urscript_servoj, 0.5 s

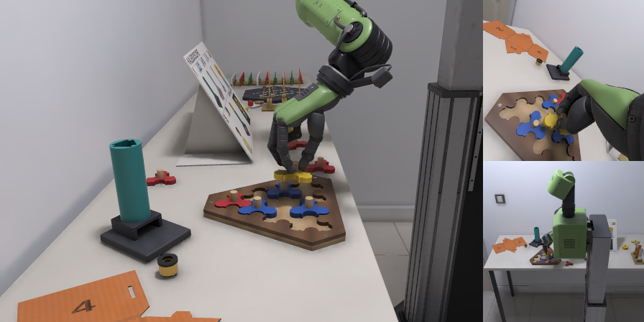R joints -38 51 116 -82 108, 244 -466 85, -2 -6 -100, 23 -97 6, 5, tips 15 36 124, 24 56 125, 5 57 125, -10 43 56. Torso joints 854. Base. Camera 923 -479 344, -93 -11 -35, -10 99 -4
servoj([-0.6692, 0.8843, 2.0327, -1.4252, 1.8815])
rq_move(241)
set_thumb([0.015, 0.036, 0.124])
set_index([0.024, 0.056, 0.125])
set_middle([0.005, 0.057, 0.125])
set_ring([-0.010, 0.043, 0.056])
set_torso([0.854])
set_base([0.000, 0.000, 0.0000])

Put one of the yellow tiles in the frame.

servoj([-0.4928, 0.7954, 1.7989, -1.1770, 1.5909])
rq_move(255)
set_thumb([0.015, 0.043, 0.122])
set_index([0.023, 0.052, 0.123])
set_middle([0.006, 0.054, 0.124])
set_base([0.000, 0.000, -0.0001])
